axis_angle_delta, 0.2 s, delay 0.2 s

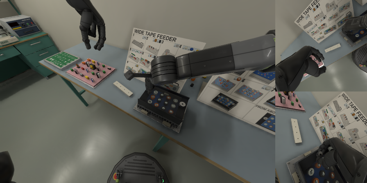R 463 -27 94, -1 0 -100, 100 9 -1, 19, tips 15 30 124, 24 64 125, 7 66 125, -10 40 62, -21 39 56. L 485 197 302, -36 23 -91, -82 40 42, 23, tips 15 -28 124, 23 -66 125, 7 -66 126, -10 -41 66, -21 -40 59. Base. Head 4 42. Camera 148 7 454, 64 5 -77, 7 -100 -1

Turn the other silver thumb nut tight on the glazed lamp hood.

right position: 0.0 0.2 0.0; rotation: -0.01 0.00 -1.00 51.4; gripper: 0.4; thumb: 0.1 0.5 -0.1; index: -0.1 -0.4 -0.1; middle: 0.0 -0.4 -0.1; ring: 0.0 0.1 -0.4; little: 0.0 0.1 -0.3
left position: 0.0 0.1 0.0; gripper: 2.3; thumb: 0.0 0.0 0.0; middle: 0.0 0.0 -0.1; little: 0.0 0.0 0.0
